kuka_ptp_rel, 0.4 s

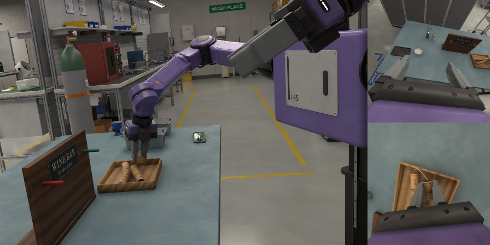R joints 120 66 44 107 53 87 102, 500 -399 54, 14 -27 -95, -99 -10 -11, 22. L joints 150 99 66 129 -65 -77 -146, 472 320 375, 79 -32 -52, -39 -92 -3, 94. Torso joints 752. Base. Camera 693 754 409, -29 -93 -22, -94 32 -9

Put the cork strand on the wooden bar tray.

R: PTP_REL {A1 0.43, A2 0.85, A3 -0.39, A4 1.35, A5 -0.85, A6 0.62, A7 1.32}
R: GRIP(0.0)
